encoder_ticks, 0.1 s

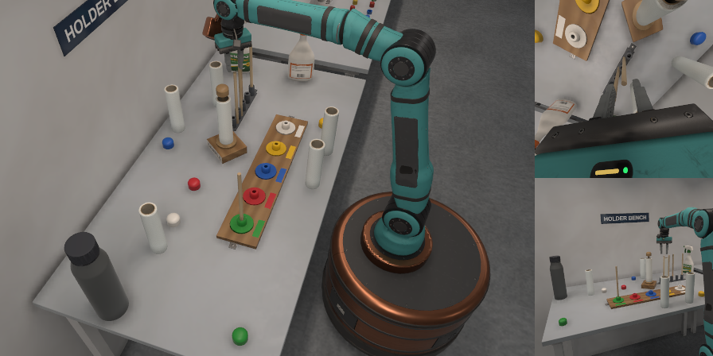R joints 15 9 85 0 87 36, 725 -174 257, -1 0 -100, 77 63 0, 31. Base. Camera 304 1065 1145, 16 -65 -74, -97 -25 1
2215,2146,3012,2049,3035,2456,31,0,0,2048

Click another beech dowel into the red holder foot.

2215,2146,3049,2050,2997,2457,31,0,0,2048
